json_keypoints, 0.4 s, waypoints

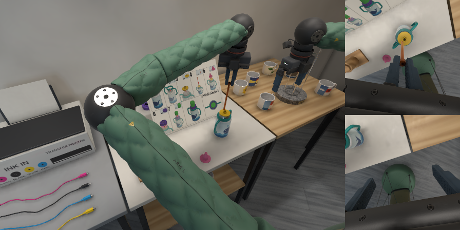R 600 -203 295, 0 0 -100, 0 -100 0, 110. L 698 4 309, 0 1 -100, -55 -83 0, 12. Base. Camera 149 457 744, 70 -26 -67, -37 -93 -3
{"right": {"points": [600.3, -203.3, 415.4, 600.1, -138.2, 295.4, 599.9, -268.2, 295.4]}, "left": {"points": [698.5, 3.6, 428.8, 689.1, -9.0, 308.8, 706.7, 17.6, 308.9]}, "base": [0.0, 0.0, 0.000]}

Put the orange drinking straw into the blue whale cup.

{"right": {"points": [599.9, -201.5, 416.0, 599.7, -136.7, 295.8, 599.5, -266.7, 296.1]}, "left": {"points": [699.1, -3.6, 427.7, 690.7, -15.7, 307.8, 706.9, 8.4, 307.7]}, "base": [0.0, -0.1, 0.000]}
